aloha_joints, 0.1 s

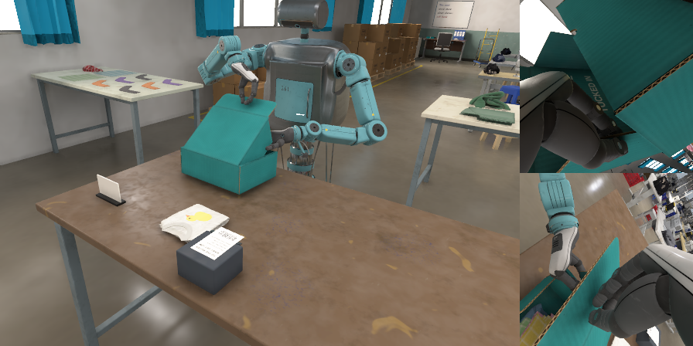R joints 83 19 -54 94 79 -82 -27, 509 0 1086, 24 0 -97, 0 100 0, 4, tips 15 36 124, 21 54 124, 4 57 126. L joints 19 34 -38 113 -11 -17 -44, 553 122 941, 99 8 -7, -8 100 0, 0, tips 17 -31 125, 21 -44 123, 5 -46 125. Torso joints 300. Base. Camera 1583 795 1395, -76 -51 -42, -57 82 3
[0.332, 0.589, -0.661, 1.980, -0.186, -0.297, -0.762, 0.00, 0.017, -0.031, 0.125, 0.021, -0.044, 0.123, 0.005, -0.046, 0.125, 1.442, 0.328, -0.937, 1.641, 1.383, -1.433, -0.472, 0.04, 0.015, 0.036, 0.124, 0.021, 0.054, 0.124, 0.004, 0.057, 0.126, 0.300, 0.000, 0.000, 0.000]

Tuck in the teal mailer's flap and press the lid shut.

[0.335, 0.591, -0.661, 1.983, -0.184, -0.301, -0.762, 0.00, 0.018, -0.042, 0.121, 0.020, -0.039, 0.121, 0.005, -0.045, 0.125, 1.400, 0.373, -0.963, 1.776, 1.277, -1.380, -0.442, 0.06, 0.015, 0.037, 0.124, 0.022, 0.059, 0.125, 0.004, 0.057, 0.125, 0.300, 0.000, 0.000, 0.000]
